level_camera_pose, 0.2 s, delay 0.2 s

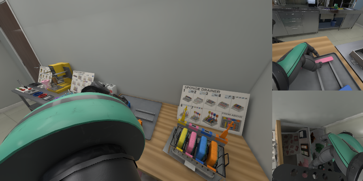R 150 720 -264, 11 9 99, 71 69 -14, 96, tips 15 -12 123, 21 106 124, 4 106 125, -13 107 122, -28 104 102. L -283 575 574, -58 77 27, 43 0 90, 12, tips 16 -28 124, 15 -66 126, 6 -43 74, -10 -40 66, -22 -39 60. Base. Head 63 28. Camera 1421, -2 49 87, 100 4 0
R537680184511509599571569486096t500500500i500500500m500500500r500500500l500500500 L429644393442577527543500590012t500500500i500500500m500500500r500500500l500500500 B500500500 E500500

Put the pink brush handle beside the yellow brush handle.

L429650393442577527543500590011i500501500 E499500
